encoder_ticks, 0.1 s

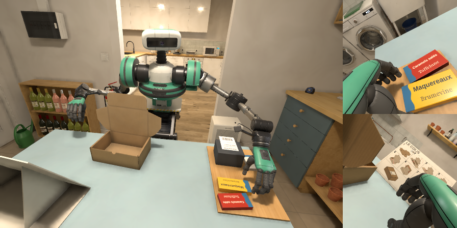R joints -32 23 57 133 92 -59 -42, 352 -402 922, 47 16 -87, 82 29 50, 47, tips 15 16 124, 21 78 125, 4 78 126, -13 78 122, -28 81 109. L joints 42 61 -26 80 67 -55 12, 605 439 858, 6 -18 -98, -99 -11 -4, 74, tips 15 -2 124, 21 -91 125, 4 -92 125, -13 -92 122, -27 -92 108. Torso joints 220. Base. Camera 1077 160 1341, -90 -7 -43, -10 99 4
1680,2304,2692,3563,3092,1374,1571,47,15,16,124,21,78,125,4,78,126,-13,78,122,-28,81,109,2527,2742,1751,2959,2816,1418,2188,74,15,-2,124,21,-91,125,4,-92,125,-13,-92,122,-27,-92,108,220,0,0,2048

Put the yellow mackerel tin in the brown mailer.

1680,2304,2692,3563,3092,1374,1571,47,15,16,124,21,78,125,4,78,126,-13,78,121,-28,80,109,2521,2738,1750,2953,2814,1427,2185,74,15,-2,124,21,-91,126,4,-92,125,-13,-92,122,-28,-94,108,220,0,0,2048
